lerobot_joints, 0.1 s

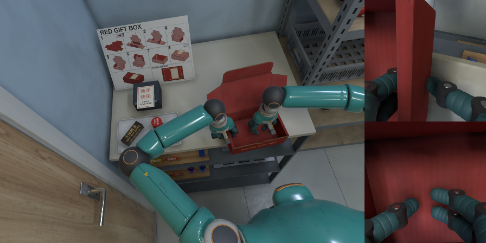R joints 100 35 -78 92 91 -84 -19, 461 0 20, 0 2 -100, -11 99 2, 13, tips 0 -16 144, 12 14 145, -12 14 145. L joints 85 65 -66 112 93 -77 -17, 445 144 32, 3 -21 -98, -13 97 -21, 4, tips 0 8 142, 12 -12 145, -12 -12 146. Torso joints 462. Base. Camera 42 249 929, 48 7 -87, -8 -99 -12
{"right_j1.pos": 100.1, "right_j2.pos": 35.2, "right_j3.pos": -78.0, "right_j4.pos": 91.7, "right_j5.pos": 91.4, "right_j6.pos": -83.9, "right_j7.pos": -18.9, "right_grip.pos": 10, "right_thumb_x.pos": 0.0, "right_thumb_y.pos": -15.9, "right_thumb_z.pos": 144.1, "right_index_x.pos": 11.5, "right_index_y.pos": 14.0, "right_index_z.pos": 145.3, "right_middle_x.pos": -11.5, "right_middle_y.pos": 13.7, "right_middle_z.pos": 145.4, "left_j1.pos": 84.6, "left_j2.pos": 65.2, "left_j3.pos": -66.0, "left_j4.pos": 112.4, "left_j5.pos": 92.9, "left_j6.pos": -76.9, "left_j7.pos": -17.2, "left_grip.pos": 3, "left_thumb_x.pos": 0.0, "left_thumb_y.pos": 8.5, "left_thumb_z.pos": 142.4, "left_index_x.pos": 11.5, "left_index_y.pos": -12.2, "left_index_z.pos": 145.4, "left_middle_x.pos": -11.5, "left_middle_y.pos": -12.2, "left_middle_z.pos": 145.9, "t1.pos": 461.6, "forward.pos": 0.0, "left.pos": 0.0, "turn_left.pos": 0.0}

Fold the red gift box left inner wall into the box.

{"right_j1.pos": 100.1, "right_j2.pos": 32.7, "right_j3.pos": -78.0, "right_j4.pos": 85.3, "right_j5.pos": 91.7, "right_j6.pos": -84.1, "right_j7.pos": -21.5, "right_grip.pos": 15, "right_thumb_x.pos": 0.0, "right_thumb_y.pos": -18.5, "right_thumb_z.pos": 145.2, "right_index_x.pos": 11.5, "right_index_y.pos": 17.1, "right_index_z.pos": 146.8, "right_middle_x.pos": -11.5, "right_middle_y.pos": 17.7, "right_middle_z.pos": 146.4, "left_j1.pos": 85.7, "left_j2.pos": 64.3, "left_j3.pos": -67.2, "left_j4.pos": 106.9, "left_j5.pos": 94.4, "left_j6.pos": -76.8, "left_j7.pos": -23.2, "left_grip.pos": 0, "left_thumb_x.pos": 0.0, "left_thumb_y.pos": -6.2, "left_thumb_z.pos": 134.8, "left_index_x.pos": 11.5, "left_index_y.pos": 2.5, "left_index_z.pos": 138.5, "left_middle_x.pos": -11.5, "left_middle_y.pos": 2.5, "left_middle_z.pos": 139.3, "t1.pos": 461.8, "forward.pos": 0.0, "left.pos": 0.0, "turn_left.pos": 0.0}
